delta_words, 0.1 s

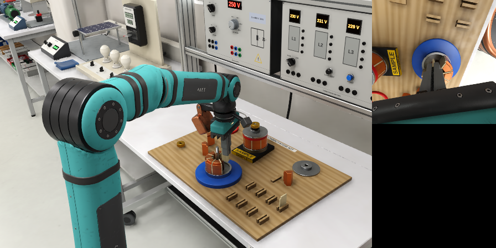R 72 680 1062, 0 100 0, -54 0 -84, 2. Camera 796, -4 47 88, 100 9 0

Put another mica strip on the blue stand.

R right 1 down 6 tipaway 0 close 2
